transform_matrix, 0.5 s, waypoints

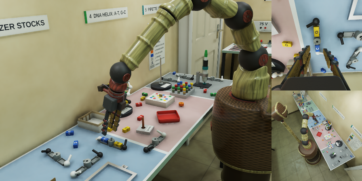R 650 338 83, 30 -12 -95, 36 93 0, 43. Base. Camera 291 1211 603, 24 -91 -35, -97 -23 -5
matrix: -0.884 0.358 0.300 0.650 0.339 0.934 -0.115 0.338 -0.321 0.000 -0.947 0.083; gripper: 0.043
base: 0.000 0.000 0.000

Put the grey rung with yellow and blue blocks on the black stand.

matrix: -0.765 0.356 0.536 0.637 0.290 0.934 -0.207 0.346 -0.574 -0.003 -0.819 0.074
